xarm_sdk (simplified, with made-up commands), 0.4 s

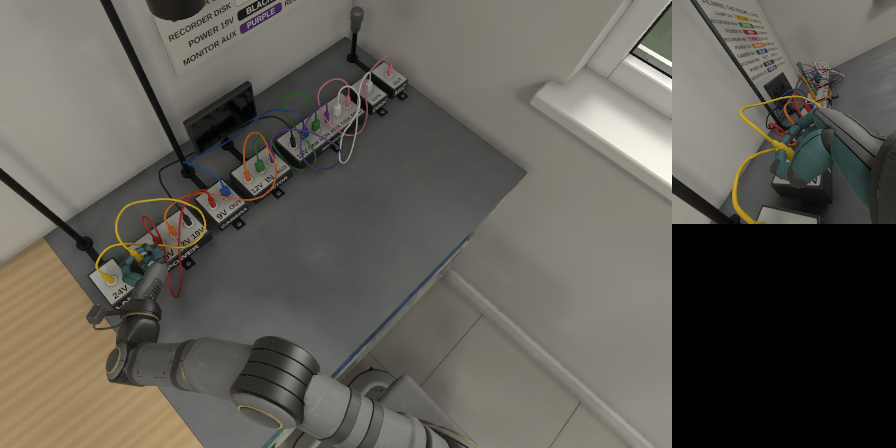R 680 120 896, 98 0 -22, -1 -100 -1, 0, tips 14 30 90, 16 47 92, 5 38 53. Base. Camera 218 87 1655, 29 -34 -90, -70 -71 5
arm.set_servo_cartesian([680.5, 120.2, 895.6, -176.4, -77.3, -3.9])
arm.set_gripper_position(2)
arm.move_thumb(13.6, 29.7, 90.0)
arm.move_index(15.7, 47.1, 92.0)
arm.move_middle(5.4, 37.9, 52.9)
base.move(0.0, 0.0, 0.0)

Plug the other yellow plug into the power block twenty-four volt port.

arm.set_servo_cartesian([687.2, 120.7, 884.1, -176.4, -77.6, -3.4])
arm.move_thumb(19.2, 51.8, 76.0)
arm.move_index(20.3, 26.1, 74.6)
arm.move_middle(5.4, 37.9, 52.8)
base.move(0.1, -0.1, 0.0)
